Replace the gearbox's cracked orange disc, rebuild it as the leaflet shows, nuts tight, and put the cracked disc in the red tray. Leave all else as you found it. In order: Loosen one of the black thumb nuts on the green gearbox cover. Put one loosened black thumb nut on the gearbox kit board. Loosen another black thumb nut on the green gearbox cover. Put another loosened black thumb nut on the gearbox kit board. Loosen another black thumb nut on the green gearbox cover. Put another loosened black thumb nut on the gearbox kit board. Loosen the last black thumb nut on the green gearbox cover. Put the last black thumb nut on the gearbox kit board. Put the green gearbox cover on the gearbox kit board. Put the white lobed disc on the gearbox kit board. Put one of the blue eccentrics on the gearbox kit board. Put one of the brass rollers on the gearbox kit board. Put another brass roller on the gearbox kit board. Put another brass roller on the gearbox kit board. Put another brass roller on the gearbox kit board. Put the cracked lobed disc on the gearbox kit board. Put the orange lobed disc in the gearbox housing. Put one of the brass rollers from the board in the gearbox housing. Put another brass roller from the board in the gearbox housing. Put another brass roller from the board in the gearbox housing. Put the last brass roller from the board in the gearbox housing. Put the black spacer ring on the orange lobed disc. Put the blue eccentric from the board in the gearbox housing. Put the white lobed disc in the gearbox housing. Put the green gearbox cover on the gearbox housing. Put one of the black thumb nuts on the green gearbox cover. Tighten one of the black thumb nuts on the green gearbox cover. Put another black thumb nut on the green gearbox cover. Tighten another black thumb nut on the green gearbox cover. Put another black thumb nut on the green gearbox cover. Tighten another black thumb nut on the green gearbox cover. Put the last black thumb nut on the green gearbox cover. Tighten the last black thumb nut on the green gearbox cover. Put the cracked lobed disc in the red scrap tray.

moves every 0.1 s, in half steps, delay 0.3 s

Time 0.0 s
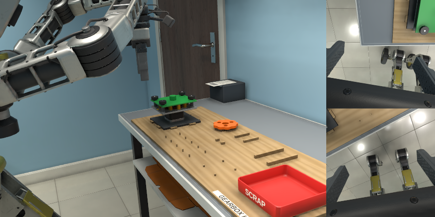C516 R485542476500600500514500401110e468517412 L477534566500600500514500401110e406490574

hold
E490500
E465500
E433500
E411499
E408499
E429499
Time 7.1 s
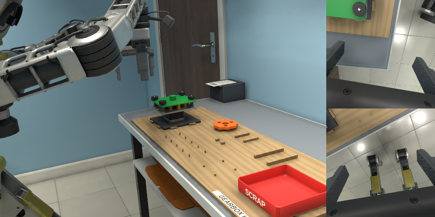C516 R485542476500600500514500401110e468516412 L472555545500600500403500474110e413514583

B531500491
B544499488
B549499486
B545500487
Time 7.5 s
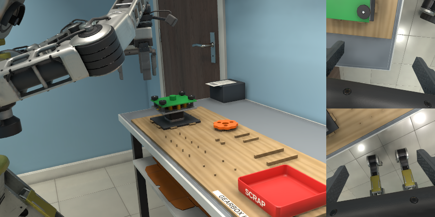C516 R493542475500600500512500401110e473516411 L482555544500600500403500476110e420514584

B534500490
B517500496
hold
hold
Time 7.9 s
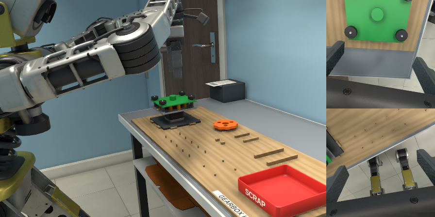C516 R511543473500600500509500400110e490516410 L503555543500600500402500479110e443514584

hold
hold
hold
hold
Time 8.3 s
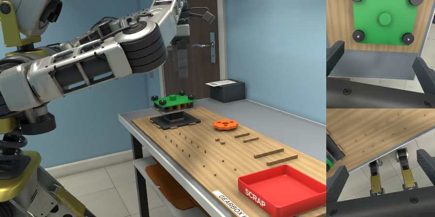C516 R511542473500600500509500400110e491516410 L502555543500600500402500479110e444514584

R505498476500504496500e495486470
R510494446500510492500e489468439
R516490417500516490500e476456409
R519488399501520486500e465452396
R521486387501522484500e451450392
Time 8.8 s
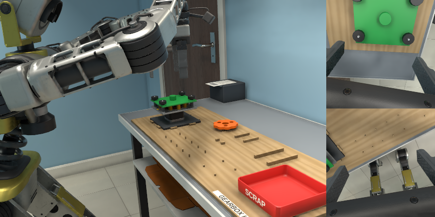C516 R511542470502600500507500400110e490513404 L502555543500600500402500479110e444514584

R521484381499524484500e446464398
R521484379499524486500e450490406
R521486377499524486500e454508414
R523488377497524484500e453514422
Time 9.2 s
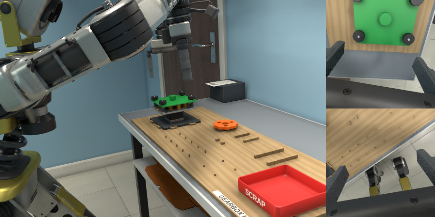C516 R516539444514599499490500401110e480504382 L502555543500600500402500479110e444514584

R521486377495524484500e453516430
R521484377493524484500e453516438
R521484377493524484500e452518444
R521484377493524486500e452518450
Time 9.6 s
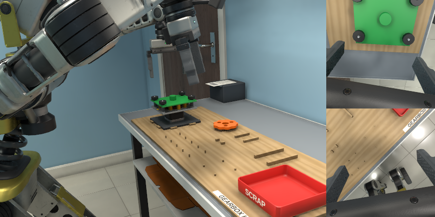C516 R520537421523597495474501403110e470507364 L502555543500600500402500479110e444514584

R521486377493524486500
R521484377493524486500
R519486377491524486500
R519486377491524486500
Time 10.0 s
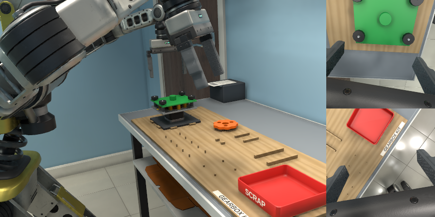C516 R524533395532593485458500409110e460511353 L502555543500600500402500479110e444514584

R519484377491522486500
R519484385491522488500
R516486401490520490500
R513490427492514492500
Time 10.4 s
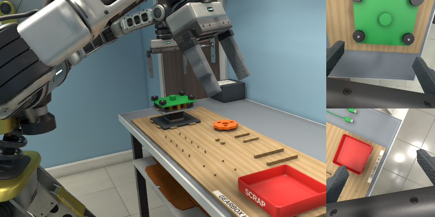C516 R528530368538589474443500418110e452515347 L502555543500600500402500479110e444514584

R508494450494508494500
R503496476496504496500
R502498494
hold
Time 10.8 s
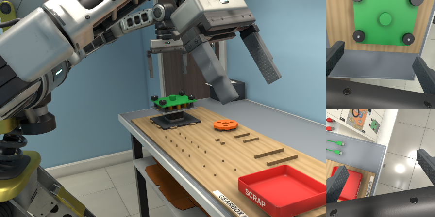C516 R530528349540584464433500426110e450517346 L502555543500600500402500479110e444514584

hold
L492500496500512500460
L484500491500526500460
L474500489500542500460
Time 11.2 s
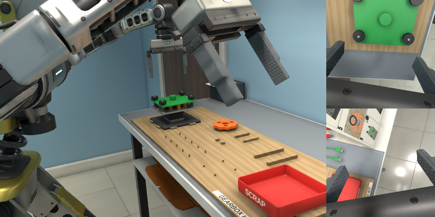C516 R531527347541583463432500427110e450517346 L502555543500600500402500479110e444514584

L469500485500552500464
L465500482500558500500
L463504482500562500500
L465520482500560500500e486508509
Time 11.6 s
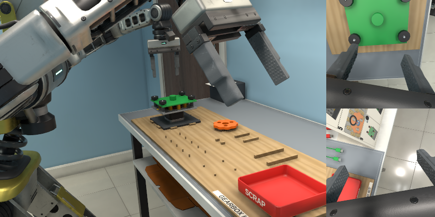C516 R531528347541583462432500427110e450517346 L497555540500600500400500507070e443515585

L469540485500552502500e485514511
L480554489500534502500e490516510
Re496494500 L490562496500516500500
L496554500
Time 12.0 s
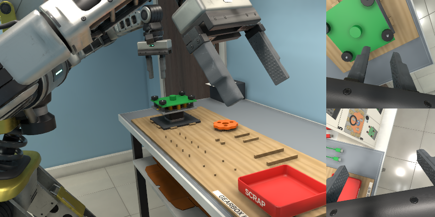C516 R531527347541583462432500426110e450517346 L489559537500600500412500548034e440517587

L500540500
L500530500
L500526500
L500516502
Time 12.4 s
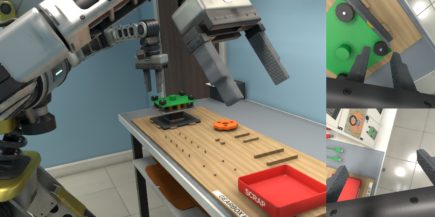C516 R531527347541583462432500427110e449516346 L488570536500600500416500554034e439521589

L500506500
hold
hold
L500500500500500500480
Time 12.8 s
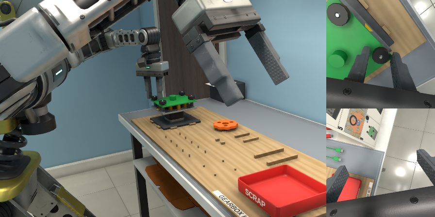C516 R531527347541583462432500426110e449516346 L488574536500600500416500554034e439522589

hold
hold
hold
L500498498500494500500
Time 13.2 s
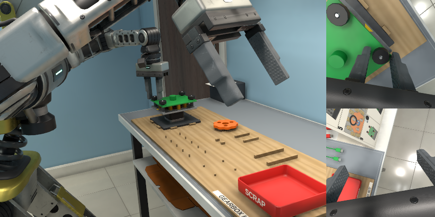C516 R531527347541583462432500426110e449516346 L488574536500600500416500554025e439522589

L500498498500454500500
L500498498500412500500
L500498498500392500500
L500498498500388500500e498490500
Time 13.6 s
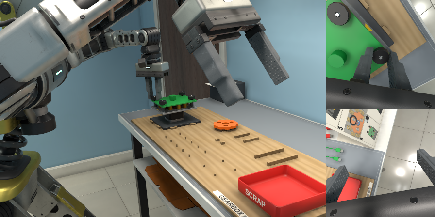C516 R531527347541583462432500426110e449516346 L488574536500600500410500543025e439522589

L500498498500388500500
L502498498500388500500
L502498498500388500500
L502498498500386500500e498492500
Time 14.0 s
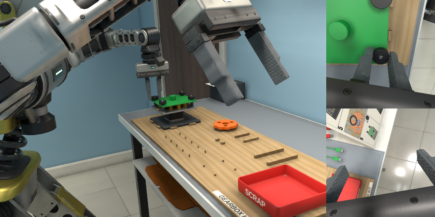C516 R531527347541583462432500426110e449516346 L488574536500600500411500455025e439521589

L502498498500386500500
L502498500500388500500
L502498500500388500500
L502498500502388500500e500490498
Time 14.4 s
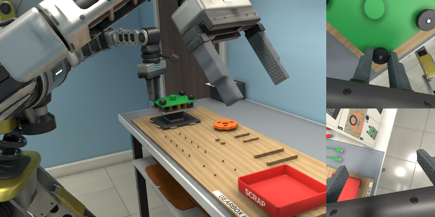C516 R531528347541583462432500427110e449516346 L488574536499600500464500407025e439520589

L502498500502388500500
L502498500502388500500
L502498500502386500500
L502498500502386500500e500490498
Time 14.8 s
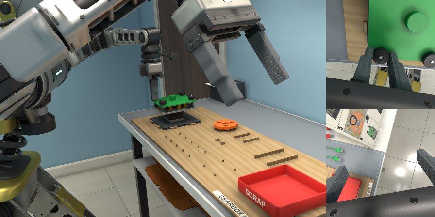C516 R531527347541583462432500427110e449516346 L488574536499600499552500415025e438519589

L502498500502388500500
L502498500502388500500
L502498500500388500500
L502498500500396500500e498494500
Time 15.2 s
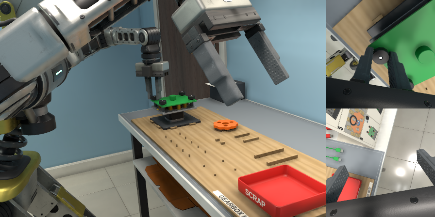C516 R531527347541583462432500426110e449516346 L488574536500600499596500471025e438518588

L502498500500434500500
L500498500500474500500
hold
hold
